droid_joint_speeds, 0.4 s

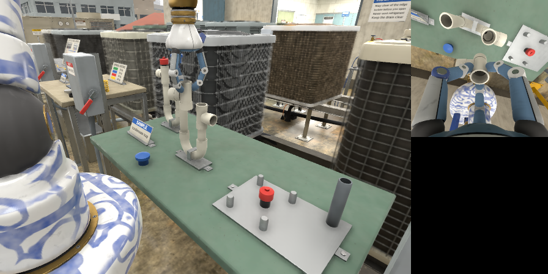R joints -67 29 -75 102 29 73 94, 468 71 274, -1 0 -100, -34 -94 1, 27, tips 0 -21 145, 19 11 146, -20 11 146. Torso joints 542. Base. Camera 12 -348 413, 72 55 -43, 61 -79 1

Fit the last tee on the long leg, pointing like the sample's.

[0.21, 0.34, 0.12, -0.67, 0.26, 0.43, 0.73, 0.91, 0.000, 0.000, 0.000, -0.001, 0.002, 0.001, -0.001, -0.003, -0.001, 0.000, 0.000, 0.000, 0.000]
